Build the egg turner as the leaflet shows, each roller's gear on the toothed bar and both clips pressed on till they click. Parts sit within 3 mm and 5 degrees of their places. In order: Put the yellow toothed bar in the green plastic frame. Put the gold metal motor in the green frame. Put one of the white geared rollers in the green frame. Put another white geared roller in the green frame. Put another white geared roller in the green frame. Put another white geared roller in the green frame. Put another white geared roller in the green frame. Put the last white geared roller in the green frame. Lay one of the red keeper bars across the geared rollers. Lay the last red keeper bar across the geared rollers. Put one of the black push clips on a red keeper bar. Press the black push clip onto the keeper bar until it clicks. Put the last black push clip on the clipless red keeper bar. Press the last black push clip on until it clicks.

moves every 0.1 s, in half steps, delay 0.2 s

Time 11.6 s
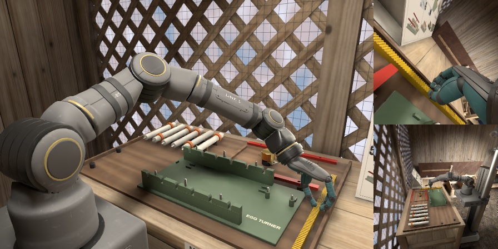C519 R572601389507598480573481434008t513531603i518551605m503553605e478526403

Rt499489503
Rt499488503
Rt499487503
Rt499486503
Rt499485503
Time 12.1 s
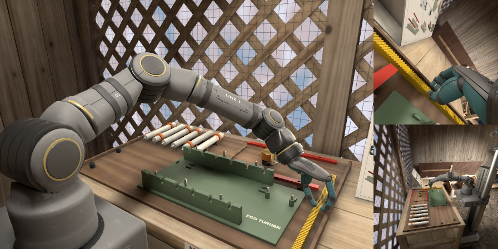C519 R573601389507598479573481434011t513531603i518554605m503554605e478526403

R499510499t499484503
R499508499t500484502i500503500m500503500
R499496501t500496500
R496492502t501505499
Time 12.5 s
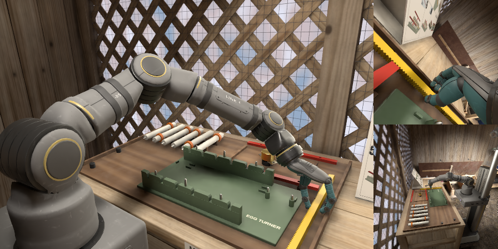C519 R572602389507598479573481434024t512517606i518553605m503554605e478527403

Rt500508499i500503500
Ri500501500
hold
hold
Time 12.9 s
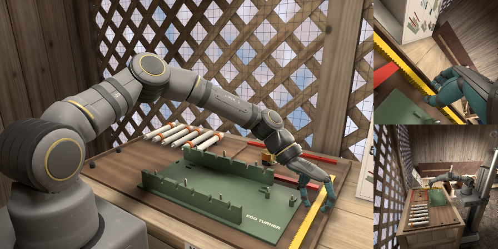C519 R572601389507598479573481434025t513519605i518557605m503557605e478526403

R497498497497498506500
R493496496493496513500
R489496495488494516500
R487500493485494516500
R491504495489494512500
